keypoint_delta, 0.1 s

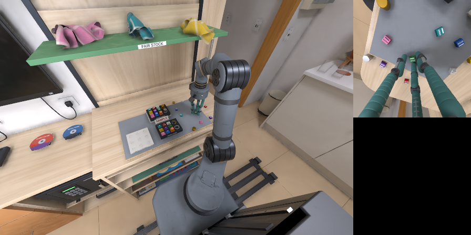R 129 554 557, 0 100 0, -99 0 -13, 31. Base. Head -24 48. Camera 581, 0 74 67, 100 0 0

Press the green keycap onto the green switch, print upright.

R500500501500500500500500500 B500500500
